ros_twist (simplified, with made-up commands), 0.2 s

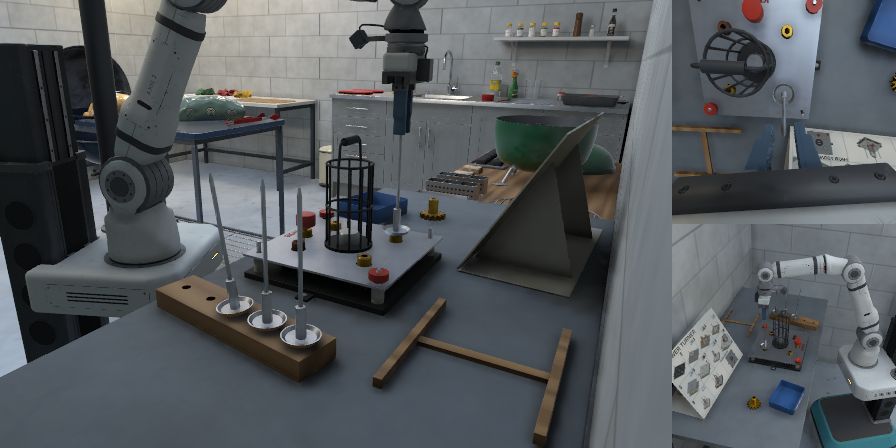R 590 -67 245, 0 0 -100, 28 96 0, 22. Base. Camera 565 -950 356, -9 94 -31, 99 10 1

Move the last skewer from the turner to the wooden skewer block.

twist: {linear: {x: 0.001, y: 0.000, z: -0.132}, angular: {x: 0.00, y: 0.00, z: 0.00}}
gripper: {position: 0.022}
cmd_vel: {linear: {x: 0.000, y: 0.000}, angular: {z: 0.00}}
